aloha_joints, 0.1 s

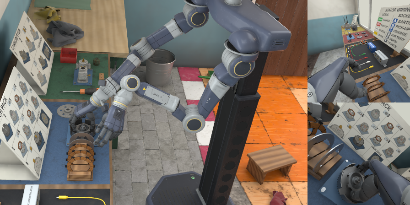R joints 10 49 -74 55 14 -58 65, 618 -50 48, 1 0 -100, 99 -14 1, 56, tips 15 9 125, 23 82 125, 6 79 126, -10 43 56, -22 41 51. L joints -9 30 -9 85 -35 -89 98, 601 194 200, 49 -10 -87, -21 -98 0, 59, tips 15 -10 124, 24 -83 125, 6 -84 125, -10 -40 66, -22 -39 59. Torso joints 702. Base. Camera 851 1349 1233, -30 -75 -59, -95 30 10
[-0.155, 0.517, -0.154, 1.482, -0.616, -1.554, 1.716, 0.61, 0.015, -0.010, 0.124, 0.024, -0.083, 0.125, 0.006, -0.084, 0.125, -0.010, -0.040, 0.066, -0.022, -0.039, 0.059, 0.166, 0.860, -1.289, 0.961, 0.239, -1.016, 1.135, 0.59, 0.015, 0.009, 0.125, 0.023, 0.082, 0.125, 0.006, 0.079, 0.126, -0.010, 0.043, 0.056, -0.022, 0.041, 0.051, 0.702, 0.000, 0.000, 0.000]

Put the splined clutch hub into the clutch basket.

[-0.155, 0.518, -0.154, 1.482, -0.616, -1.554, 1.716, 0.61, 0.015, -0.010, 0.124, 0.023, -0.083, 0.125, 0.006, -0.084, 0.125, -0.010, -0.040, 0.066, -0.021, -0.039, 0.060, 0.162, 0.866, -1.284, 0.953, 0.255, -1.017, 1.122, 0.64, 0.014, 0.007, 0.125, 0.023, 0.084, 0.125, 0.006, 0.082, 0.126, -0.010, 0.043, 0.056, -0.021, 0.041, 0.051, 0.702, 0.000, 0.000, 0.000]
